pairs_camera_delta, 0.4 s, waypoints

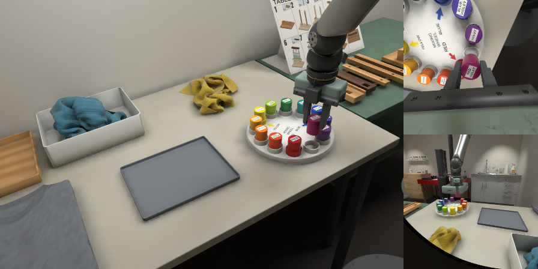R 291 -35 821, 9 79 60, 75 34 -56, 33. Base. Camera 1361, -9 -80 -60

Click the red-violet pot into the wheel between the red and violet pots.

position x=+1 y=+2 z=+2 rotation rx=+0.1 ry=+0.4 rz=+0.2 grip=-10 | base forward=+0 left=+0 turn_left=+0.0
